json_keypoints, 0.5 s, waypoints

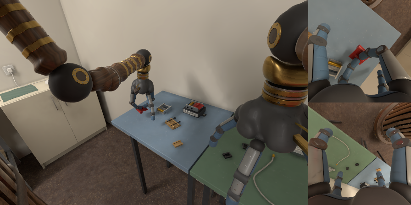R 443 -346 200, 0 0 -100, 0 100 0, 195, tips 0 -110 179, 109 0 179, 0 109 179, -109 0 179. L 532 254 56, -17 2 -98, -98 13 17, 3, tips 0 11 162, 116 0 177, 0 -12 162, -116 0 177. Camera 136 -396 529, 52 69 -50, 76 -64 -10
{"right": {"points": [443.5, -346.6, 319.5, 443.2, -454.1, 199.3, 443.3, -238.7, 199.7], "thumb": [0.0, -109.6, 178.9], "index": [109.4, 0.0, 179.0], "middle": [0.0, 109.4, 179.0], "ring": [-109.4, 0.0, 179.0]}, "left": {"points": [553.1, 251.8, 174.4, 520.9, 255.7, 58.3, 543.7, 252.7, 54.2], "thumb": [0.0, 11.0, 162.4], "index": [116.0, 0.0, 177.2], "middle": [0.0, -11.9, 161.9], "ring": [-115.6, 0.0, 177.1]}}

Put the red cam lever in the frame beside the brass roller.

{"right": {"points": [443.5, -346.4, 319.4, 443.3, -454.0, 199.3, 443.3, -238.6, 199.5]}, "left": {"points": [634.3, 224.3, 178.4, 629.7, 223.8, 58.0, 650.0, 225.2, 59.0], "thumb": [0.0, 7.3, 159.3], "index": [116.8, 0.0, 176.7], "middle": [0.0, -5.5, 157.6], "ring": [-116.0, 0.0, 176.3]}}
